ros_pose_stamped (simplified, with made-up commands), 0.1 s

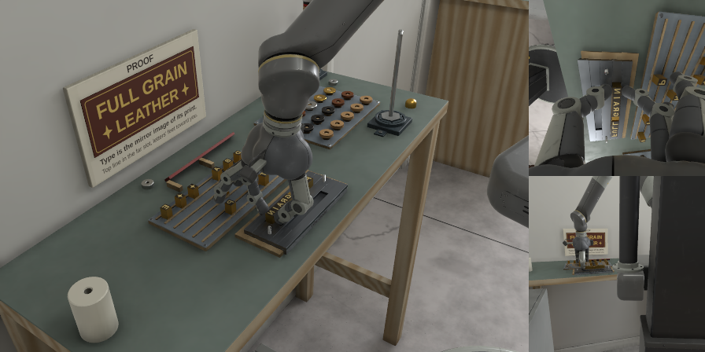R 408 411 42, 12 3 -99, 96 26 13, 16, tips 0 -20 175, 30 96 175, 0 19 177, -30 99 175. Base. Camera -170 885 631, 64 -51 -57, -64 -77 -3
pose: {position: {x: 0.4077, y: 0.4111, z: 0.0417}, orientation: {x: 0.605, y: 0.794, z: 0.052, w: 0.039}}
gripper: {position: 0.0158}
thumb: {thumb_x: 0.0000, thumb_y: -0.0203, thumb_z: 0.1749}
index: {index_x: 0.0303, index_y: 0.0956, index_z: 0.1752}
middle: {middle_x: 0.0000, middle_y: 0.0188, middle_z: 0.1771}
ring: {ring_x: -0.0303, ring_y: 0.0987, ring_z: 0.1750}
base: {forward: 0.0000, left: 0.0000, turn_left: 0.000}

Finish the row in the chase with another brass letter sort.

pose: {position: {x: 0.4077, y: 0.4113, z: 0.0456}, orientation: {x: 0.605, y: 0.794, z: 0.052, w: 0.039}}
gripper: {position: 0.0182}
thumb: {thumb_x: 0.0000, thumb_y: -0.0232, thumb_z: 0.1755}
index: {index_x: 0.0303, index_y: 0.0963, index_z: 0.1749}
middle: {middle_x: 0.0000, middle_y: 0.0180, middle_z: 0.1775}
ring: {ring_x: -0.0303, ring_y: 0.0994, ring_z: 0.1746}
